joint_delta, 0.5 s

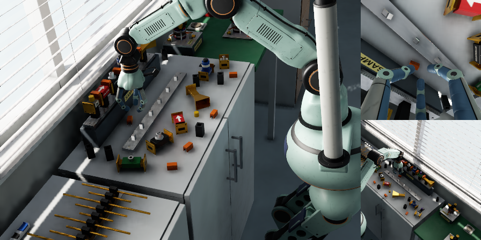R joints -10 37 75 -1 56 -91, 589 106 81, 6 1 -100, -20 98 0, 31, tips 0 -23 146, 21 12 147, -20 11 147. Torso joints 272. Base. Camera -125 1326 1002, 33 -74 -58, -93 -35 -9

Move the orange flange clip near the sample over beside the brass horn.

R495569436506489447499t500500500i500499499m500500500 B500500500
